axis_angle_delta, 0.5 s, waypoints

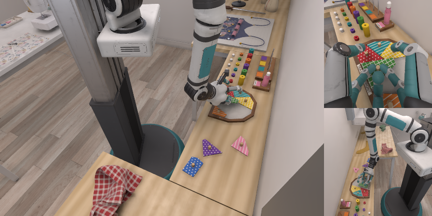R 484 -56 51, 61 51 -60, 1 -76 -65, 45, tips 0 -59 146, 57 -18 147, 7 10 147, 13 -17 93, -12 -4 147. Base. Camera 299 -751 714, -12 67 -73, 99 10 -8

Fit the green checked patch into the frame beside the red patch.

position: 0.0 0.2 -0.9; rotation: 0.16 -0.03 0.99 0.9; gripper: 3.0; thumb: 0.0 0.0 0.0; index: -0.1 0.0 0.0; middle: -0.5 -0.5 -0.3; ring: 0.0 0.0 0.0; little: 0.6 0.4 -0.3
base: 0.0 0.0 0.0
